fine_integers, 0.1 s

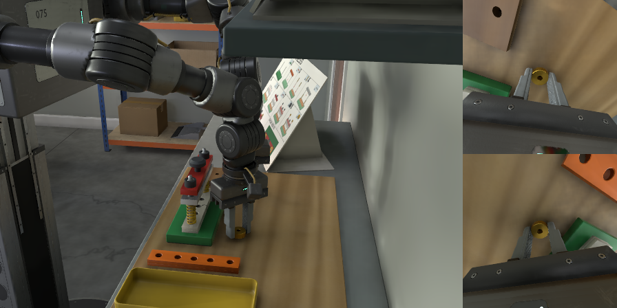R 599 -112 30, -1 0 -100, -63 -77 1, 29. L 553 78 27, 0 0 -100, 93 38 0, 29. Base. Camera 873 -951 588, -30 87 -40, 94 33 1
59929,-11201,3010,29559,-10544,-112,2893,55331,7804,2657,-17525,-26063,-47,2871,0,0,0

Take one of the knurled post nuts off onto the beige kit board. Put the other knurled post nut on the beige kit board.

59924,-11193,2703,29574,-10500,-83,2404,55368,7827,2567,-17527,-26053,-39,4169,19,0,0
